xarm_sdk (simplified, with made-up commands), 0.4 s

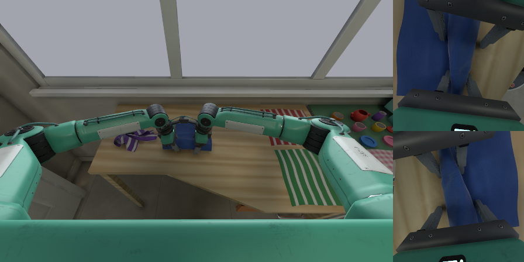R 545 5 759, 1 25 -97, 100 1 1, 83. L 541 93 759, 0 -27 -96, -100 -2 1, 37. Base. Head 0 52. Camera 131 0 1395, 61 0 -79, 0 -100 0
right.set_servo_cartesian([545.5, 4.5, 758.7, 179.5, -14.3, 90.5])
right.set_gripper_position(643)
left.set_servo_cartesian([541.1, 93.3, 758.9, 179.6, -15.4, -88.9])
left.set_gripper_position(289)
base.move(0.0, 0.0, 0.0)
head.move(-0.1, 52.0)

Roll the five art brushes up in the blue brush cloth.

right.set_servo_cartesian([545.3, 4.0, 758.7, 179.6, -14.3, 90.5])
right.set_gripper_position(596)
left.set_servo_cartesian([541.3, 93.0, 758.9, 179.7, -15.4, -88.9])
left.set_gripper_position(288)
base.move(0.0, -0.1, 0.0)
